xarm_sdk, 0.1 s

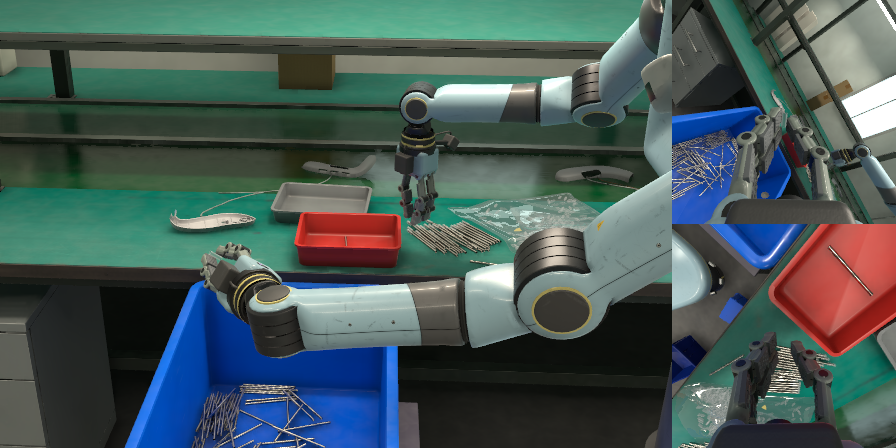R 386 -571 94, 0 -1 -100, 71 -70 0, 18. L 673 -70 253, 46 -88 -12, -49 -37 79, 6. Camera 457 991 822, 5 -90 -43, -100 -5 0
right.set_servo_cartesian([385.9, -571.4, 93.8, 179.8, 0.3, 45.5])
right.set_gripper_position(147)
left.set_servo_cartesian([673.0, -70.2, 253.4, 98.8, -36.8, 22.3])
left.set_gripper_position(47)

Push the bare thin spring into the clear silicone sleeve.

right.set_servo_cartesian([346.5, -566.1, 87.3, 180.1, -0.1, 31.3])
left.set_servo_cartesian([673.0, -70.3, 253.5, 98.8, -36.8, 22.4])
left.set_gripper_position(0)
